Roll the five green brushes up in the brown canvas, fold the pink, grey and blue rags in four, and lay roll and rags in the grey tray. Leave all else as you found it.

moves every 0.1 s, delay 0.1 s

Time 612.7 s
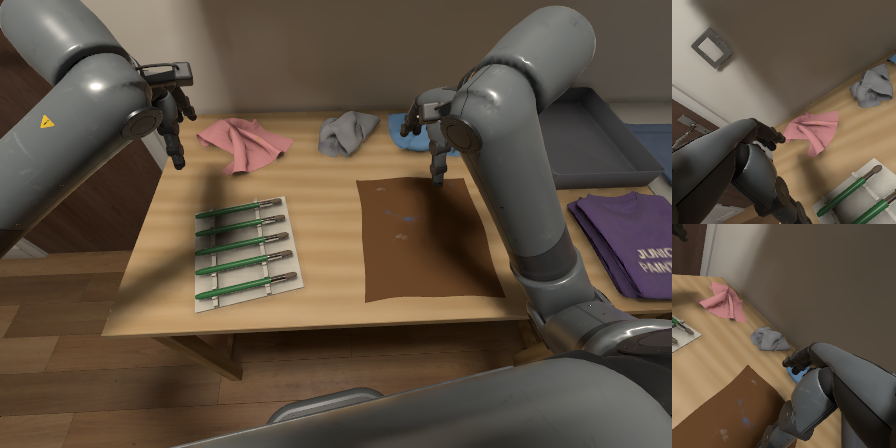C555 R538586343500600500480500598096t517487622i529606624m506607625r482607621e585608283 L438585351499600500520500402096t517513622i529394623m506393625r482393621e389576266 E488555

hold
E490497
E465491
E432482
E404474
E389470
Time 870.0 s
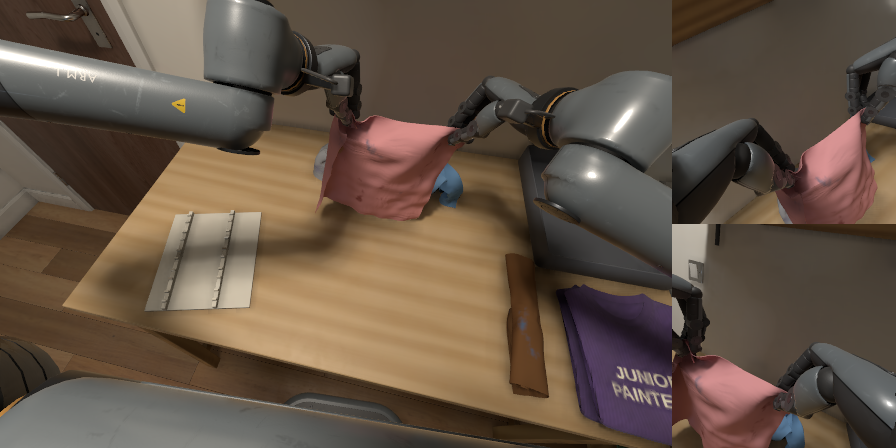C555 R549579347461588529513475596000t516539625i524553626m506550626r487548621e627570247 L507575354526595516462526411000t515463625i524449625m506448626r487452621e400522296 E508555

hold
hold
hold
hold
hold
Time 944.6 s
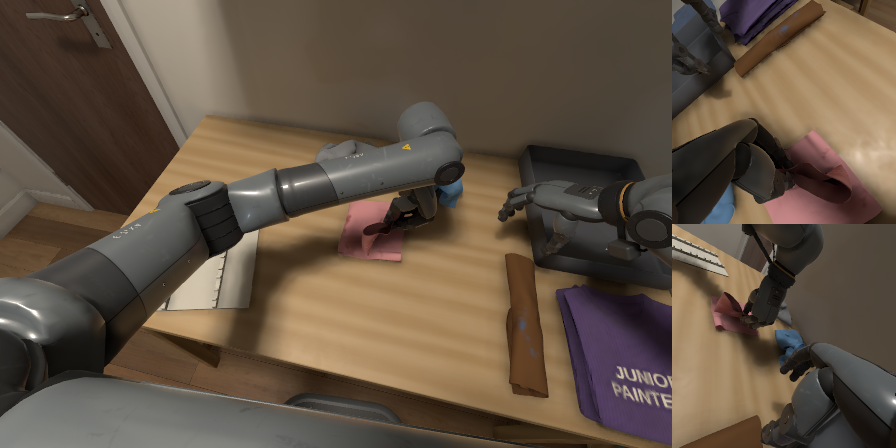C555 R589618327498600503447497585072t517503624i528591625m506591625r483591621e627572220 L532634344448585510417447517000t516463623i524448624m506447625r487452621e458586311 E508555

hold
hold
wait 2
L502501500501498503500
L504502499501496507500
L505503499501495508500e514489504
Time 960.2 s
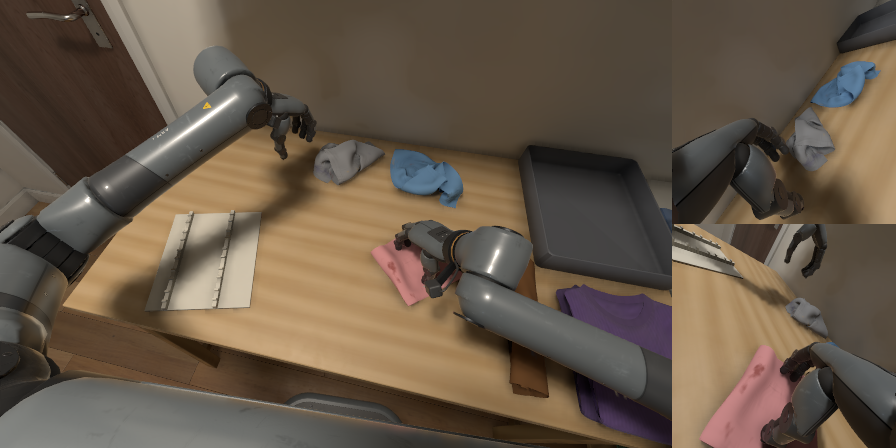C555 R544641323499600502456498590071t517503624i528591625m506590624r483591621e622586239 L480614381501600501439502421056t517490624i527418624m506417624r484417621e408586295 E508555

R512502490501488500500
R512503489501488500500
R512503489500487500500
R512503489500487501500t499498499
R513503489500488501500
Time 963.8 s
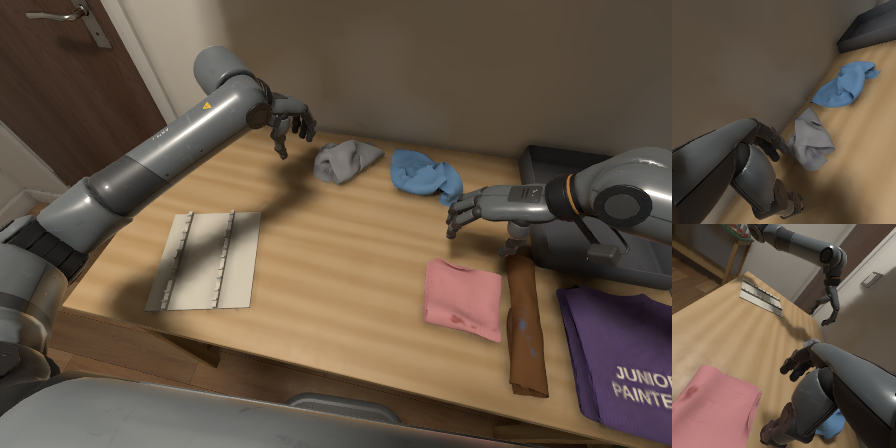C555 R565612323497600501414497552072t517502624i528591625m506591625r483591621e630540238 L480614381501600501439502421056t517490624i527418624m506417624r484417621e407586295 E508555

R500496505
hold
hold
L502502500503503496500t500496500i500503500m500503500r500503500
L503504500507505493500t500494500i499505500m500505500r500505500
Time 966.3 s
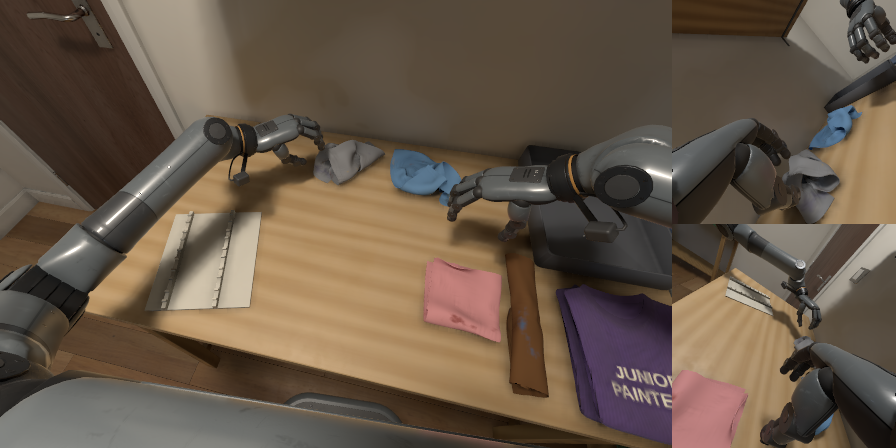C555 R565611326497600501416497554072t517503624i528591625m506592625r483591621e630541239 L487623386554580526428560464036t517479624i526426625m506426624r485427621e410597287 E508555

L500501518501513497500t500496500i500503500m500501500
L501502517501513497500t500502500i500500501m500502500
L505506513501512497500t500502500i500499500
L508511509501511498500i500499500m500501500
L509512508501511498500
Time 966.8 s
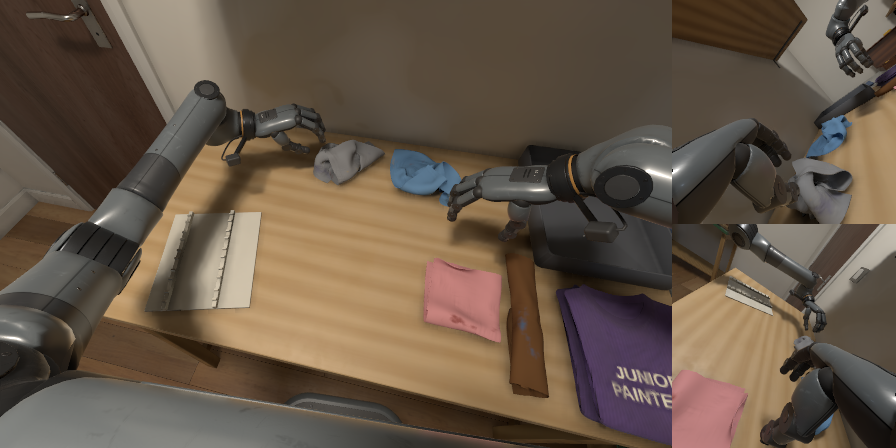C555 R565611326497600501416497554072t517503624i528591625m506592625r483591621e630541239 L489625394564576513426565483033t517478623i526428625m506428625r485428621e426592303 E508555

L509512508500510498500
L507509503499507499500
hold
hold
R499499499 L498500500
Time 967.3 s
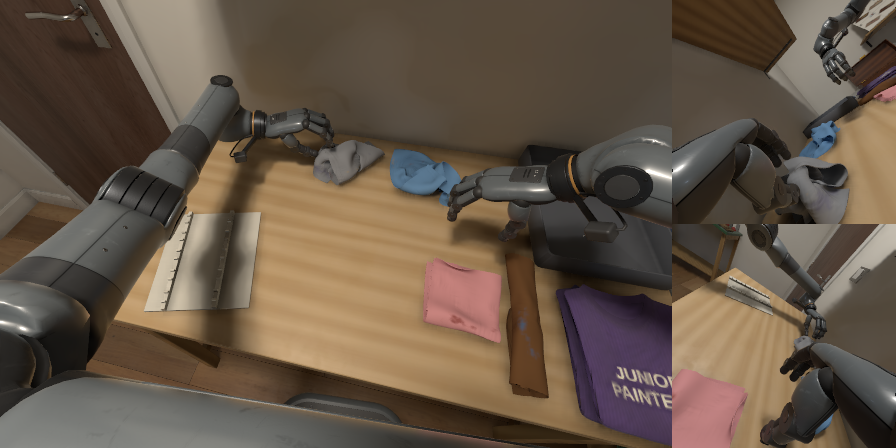C555 R564611326497600501416497554072t517503624i528591625m506592625r483591621e630541239 L492628396567574505426567493034t517478623i526428625m506428625r485428621e438582312 E508555

hold
hold
hold
hold
L496499498501496499500
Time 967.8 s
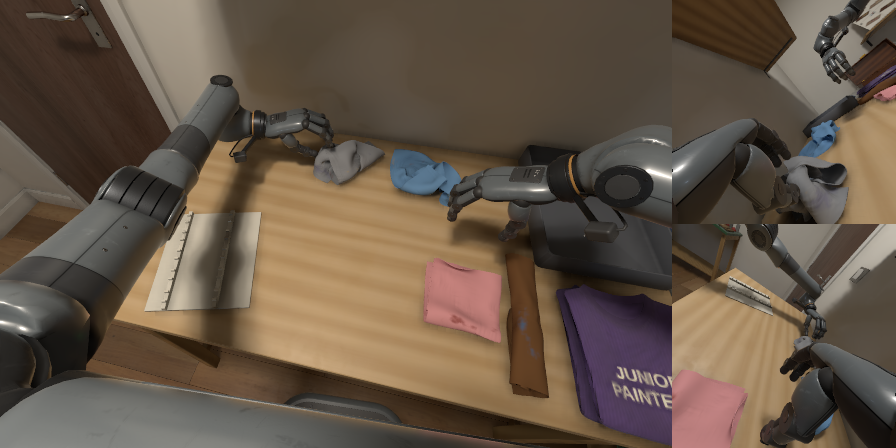C555 R565611326497600501416497554072t517503624i528591625m506592625r483591621e630541239 L492629396567574505426567493034t517478623i526428625m506428625r485428621e438582312 E508555

L493497493501494498500
L492496489500493498500
L494495489500493498500
L500499488501492497500
L506503487501491496500
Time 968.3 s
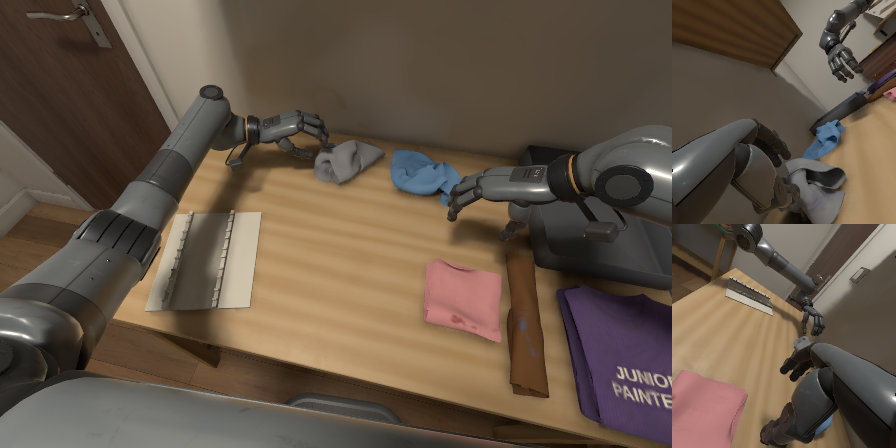C555 R565610326497600501416497554072t517503624i528591625m506592625r483591621e630541239 L490627392568572514429569485034t517478623i526428625m506428625r485428621e424596298 E508555

L507504487501491496500
L507504488501491496500
L507505492501493497500
L509505496500496499500
L510505499500497499500
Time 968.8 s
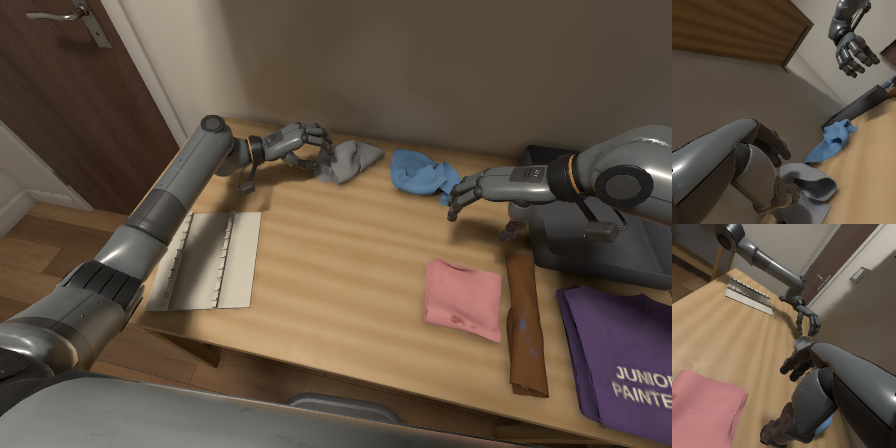C555 R565610326497600501416497554072t517503624i528591625m506592625r483591621e630541239 L494629386569568525436573476034t517478623i526428625m506428625r485428621e421604288 E508555

L510505499501497499500
L509503501
L509501503
L509501504
L509501504
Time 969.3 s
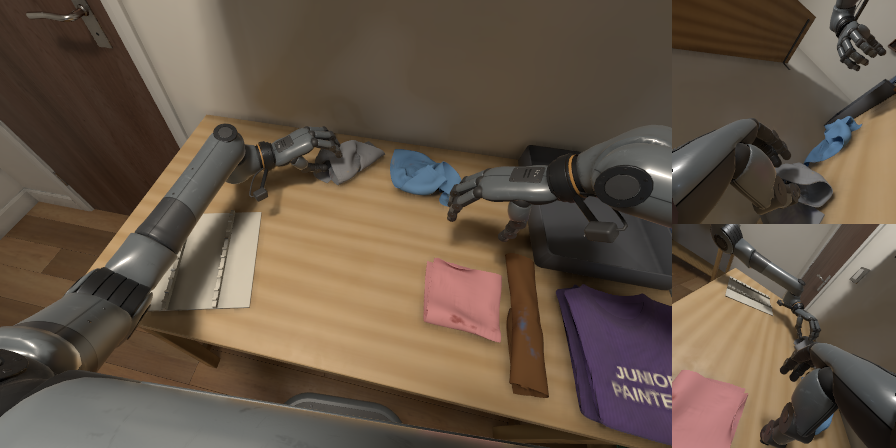C555 R565610326497600501416497554072t517503624i528591625m506592625r483591621e630541239 L499631387569567528438574475034t517478623i526428625m506428625r485428621e424605288 E508555

L509501504
L509500504
L509500504
L509501504
hold
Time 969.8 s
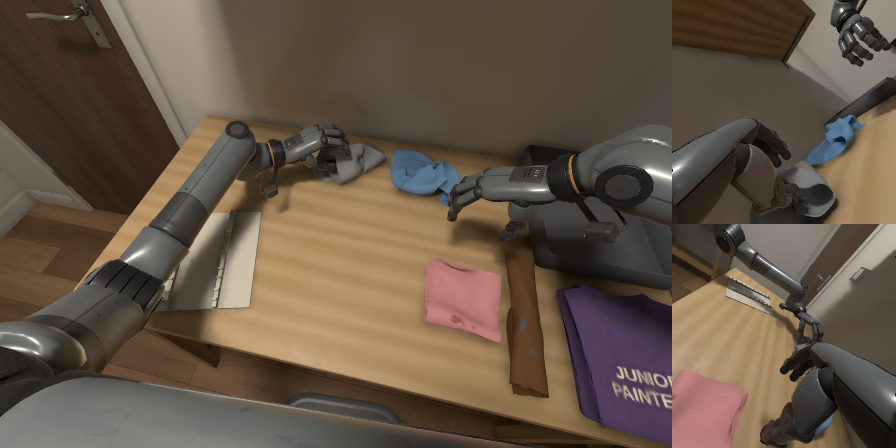C555 R565611326497600501416497554072t517503624i528591625m506592625r483591621e630541239 L504631389569567528438574475034t517478623i526428625m506428625r485428621e428605291 E508555

L501500501
hold
hold
L501503502
L502505504
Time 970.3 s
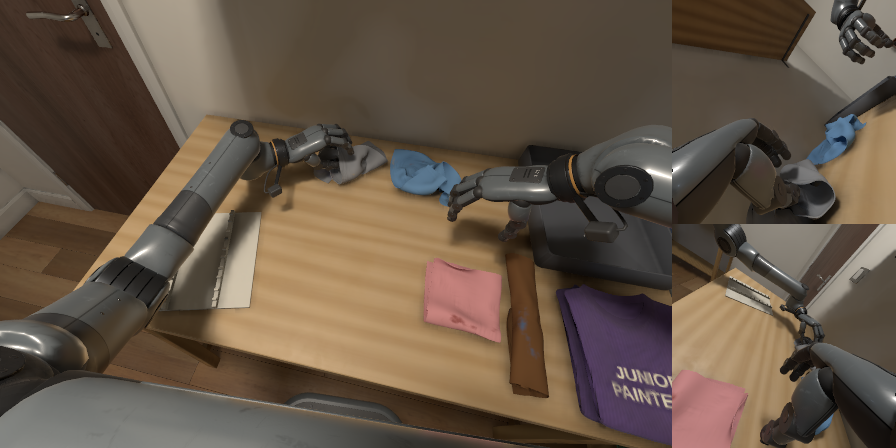C555 R565610326497600501416497554072t517503624i528591625m506592625r483591621e630541239 L505632390569567528438574475034t517478623i526428625m506428625r485428621e429605291 E508555

L504503504
L507501502
L508500501
L508500501
L508500501
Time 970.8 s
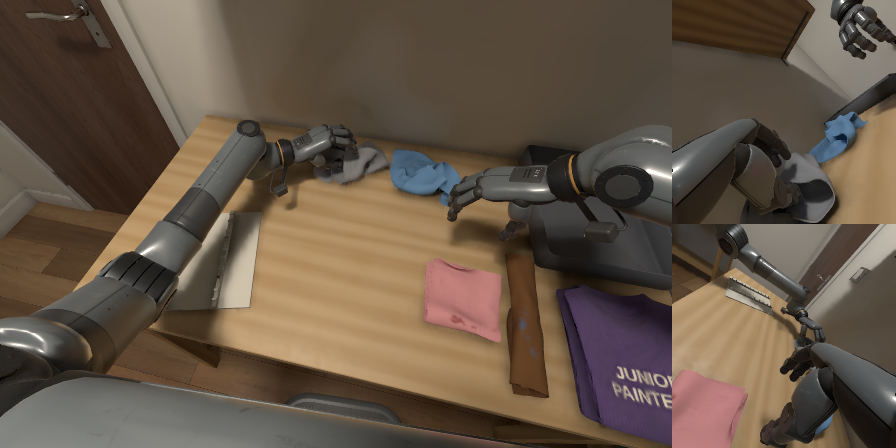C555 R565611326497600501416497554072t517503624i528591625m506592625r483591621e630541239 L508633392569567528438574475034t517478623i526428625m506428625r485428621e432604293 E508555

L507499501
L505497502
L502494502
L500492502
L500492502
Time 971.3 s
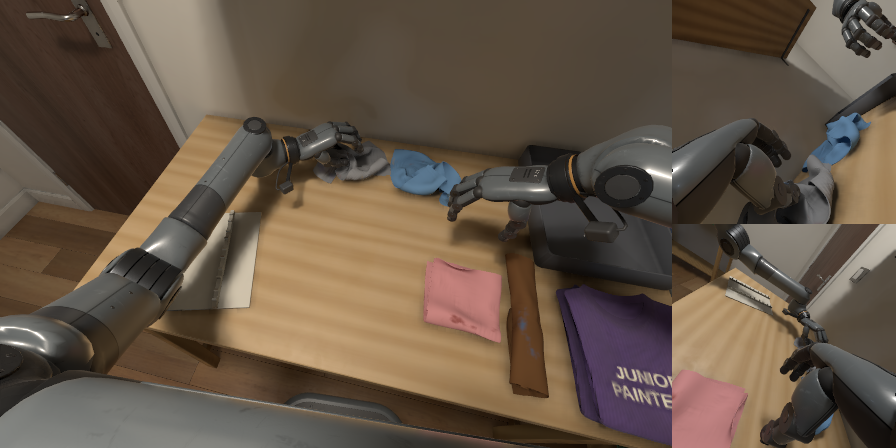C555 R565611326497600501416497554072t517503624i528591625m506592625r483591621e630541239 L511631393569567528438574475034t517479623i526428625m506428625r485428621e433604294 E508555

hold
hold
hold
hold
L495493498498497502500t500504500i500496500m500496500r500496500e485497497
L491486495497495505500t500506500i501494500m500494500r499494500
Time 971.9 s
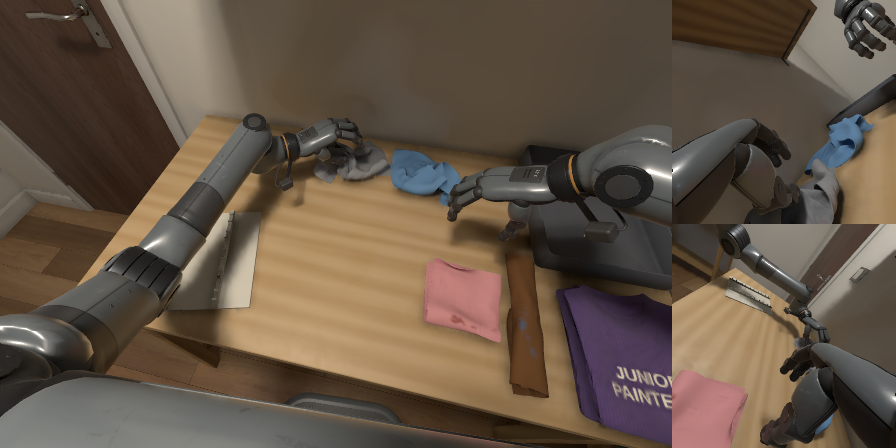C555 R565611326497600501416497554072t517503624i528591625m506592625r483591621e630541239 L510629393567568528437573473036t517479623i526427625m506427625r485427621e430603294 E508555

L489483494497495506500
L489485494497494507500
L491491494495491508500
L493497494494488507500
L494499493494487507500
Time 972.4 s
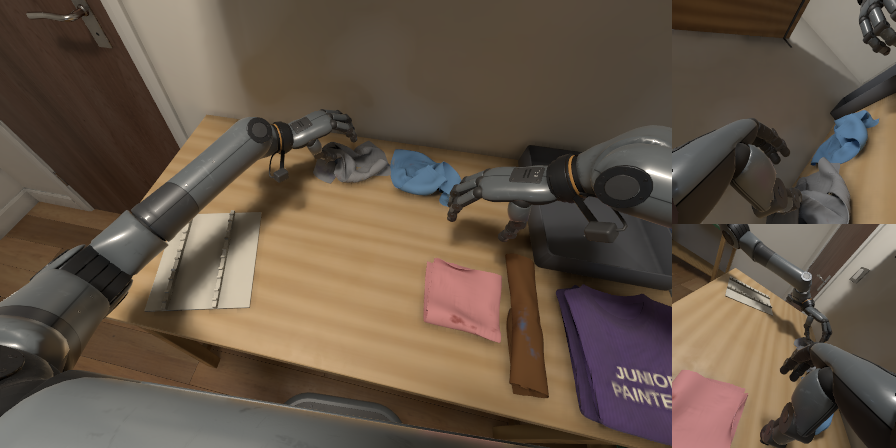C555 R565611326497600501416497554072t517503624i528591625m506592625r483591621e630541239 L504624389552579531433561457046t517484623i526422625m506422625r485422621e414597291 E508555

L494498492493487507500
L494498493493486507500
L493499495493486507500
L492500495493486507500
L492500495494486508500
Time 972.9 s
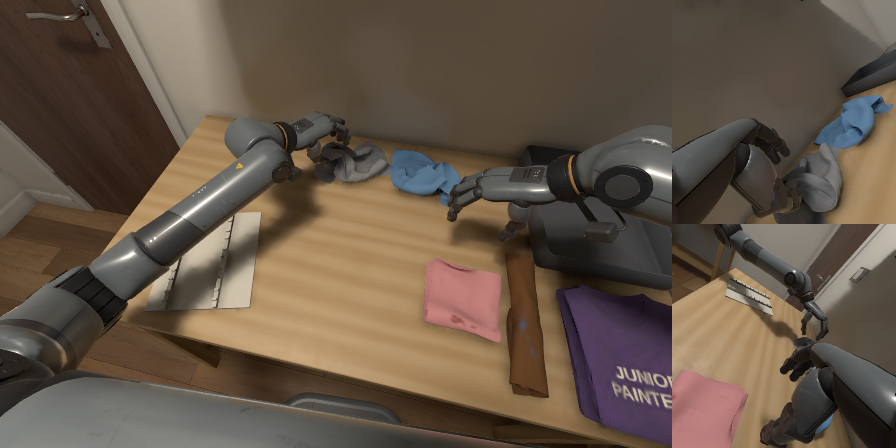C555 R565611326497600501416497554072t517503624i528591625m506592625r483591621e630541239 L500623386533589531440545434046t517484623i526422625m506422625r485422621e417604285 E508555

L493499495494486508500
L494499495493486507500
L496501496493486506500
L498503498493486504500
L500503498493486502500
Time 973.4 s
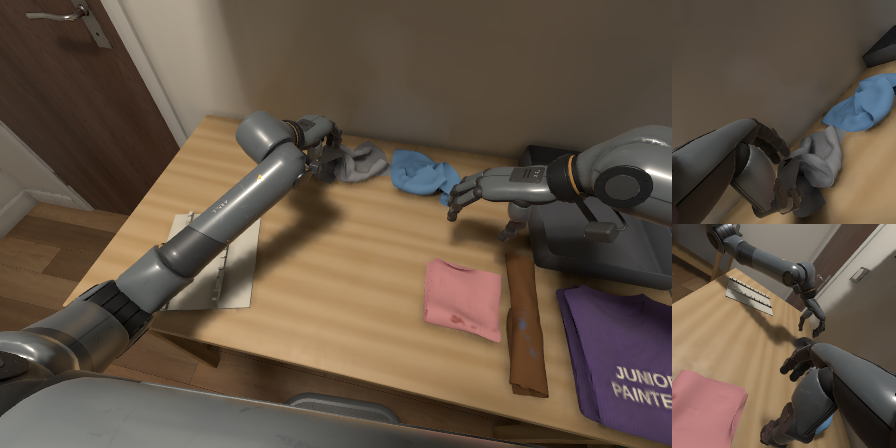C555 R565611326497600501416497554072t517503624i528591625m506592625r483591621e630541239 L497624383515596526456529415046t517484623i526422625m506422625r485422621e425609284 E508555

L501503498493486502500
L501503499493486503500
L501503499493486503500
L500503498493486502500
L500503498492486502500
